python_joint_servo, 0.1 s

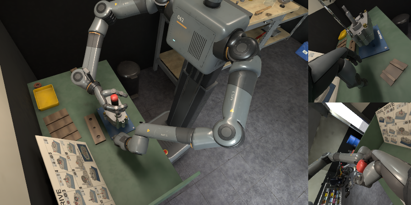R joints 53 52 -84 80 -11 63 165, 457 -5 1143, -80 60 0, 57 76 -31, 28, tips 17 25 124, 26 69 124, 6 69 124, -15 69 121. L joints 52 46 -86 90 87 -26 -33, 514 70 880, 0 0 -100, -22 97 0, 58, tips 16 -9 124, 27 -84 125, 6 -84 125, -13 -40 67. Torso joints 844. Base. Camera 698 392 1807, -42 -39 -82, -77 63 10
right.servo_j([0.931, 0.903, -1.458, 1.401, -0.191, 1.095, 2.878])
right.gripper.move(0.028)
right.move_thumb(0.017, 0.025, 0.124)
right.move_index(0.026, 0.069, 0.124)
right.move_middle(0.006, 0.069, 0.124)
right.move_ring(-0.015, 0.069, 0.121)
left.servo_j([0.903, 0.812, -1.499, 1.577, 1.511, -0.462, -0.574])
left.gripper.move(0.058)
left.move_thumb(0.016, -0.009, 0.124)
left.move_index(0.027, -0.084, 0.125)
left.move_middle(0.006, -0.084, 0.125)
left.move_ring(-0.013, -0.040, 0.067)
torso.move(0.844)
base.move(0.000, 0.000, 0.000)

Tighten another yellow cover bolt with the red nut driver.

right.servo_j([1.004, 0.838, -1.511, 1.285, -0.225, 1.251, 2.893])
right.move_index(0.025, 0.070, 0.125)
right.move_middle(0.006, 0.068, 0.125)
right.move_ring(-0.015, 0.068, 0.121)
left.servo_j([0.903, 0.813, -1.500, 1.581, 1.505, -0.460, -0.568])
left.move_thumb(0.017, -0.009, 0.123)
base.move(0.000, 0.000, 0.001)
